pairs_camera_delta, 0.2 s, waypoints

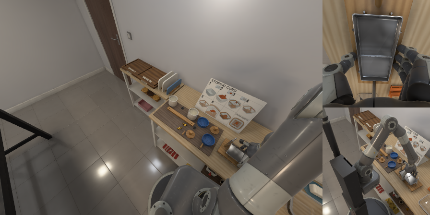R 560 340 729, 1 62 78, 71 -56 44, 112, tips 0 -69 176, 30 66 178, 0 66 178, -30 66 178. Base. Camera 835, 0 -61 -79

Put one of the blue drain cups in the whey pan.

position x=-1 y=-8 z=-9 rotation rx=+0.0 ry=-0.2 rz=-0.2 grip=-7 thumb thumb_x=+0 thumb_y=+7 thumb_z=+1 index index_x=+0 index_y=-4 index_z=+0 middle middle_x=+0 middle_y=-3 middle_z=+0 ring ring_x=+0 ring_y=-3 ring_z=+1 | base forward=+0 left=+0 turn_left=+0.0
